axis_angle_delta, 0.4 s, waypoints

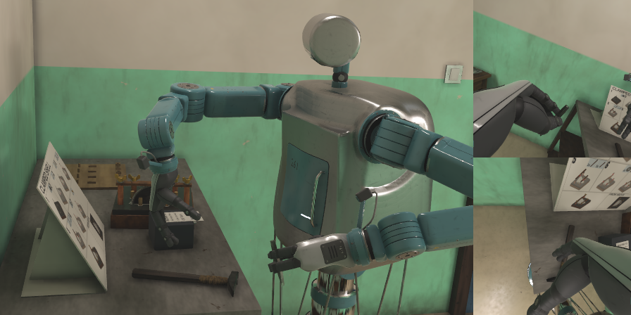R 458 49 1029, -45 59 -67, 24 -64 -73, 96, tips 15 -13 123, 21 106 124, 4 106 125. L 378 345 1079, 28 -84 -47, -95 -32 1, 2, tips 16 -39 124, 22 -56 126, 4 -56 126. Base. Camera 886 1232 1535, -41 -88 -26, -91 41 6

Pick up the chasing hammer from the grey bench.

right position: -2.9 -0.9 -1.3; rotation: 0.10 0.01 1.00 24.7; thumb: 0.0 0.0 0.0; index: 0.0 0.0 0.0; middle: 0.0 0.0 0.0
left position: 0.0 0.0 0.0; gripper: 0.0; thumb: 0.2 -2.2 -0.9; index: -0.2 1.3 -0.5; middle: 0.1 0.8 -0.4
base: 0.0 0.1 0.0
